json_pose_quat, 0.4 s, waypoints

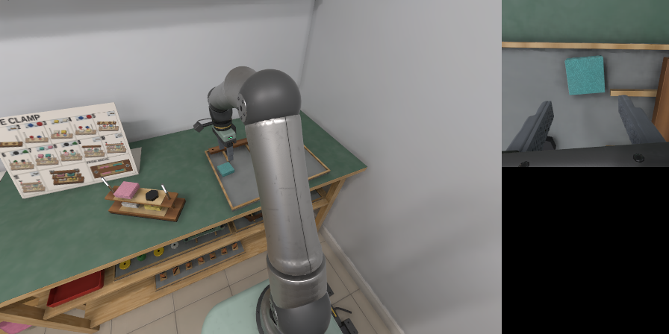R 591 -23 875, -1 0 -100, 99 14 -1, 70. Base. Camera 7 118 1394, 64 -28 -72, -39 -92 0
{"arm": {"position": [0.591, -0.023, 0.875], "rotation": [0.004, -0.656, -0.755, 0.002], "gripper": 0.070}, "base": [0.000, 0.000, 0.000]}

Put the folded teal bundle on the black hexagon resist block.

{"arm": {"position": [0.591, -0.024, 0.861], "rotation": [0.000, -0.655, -0.755, 0.000]}}
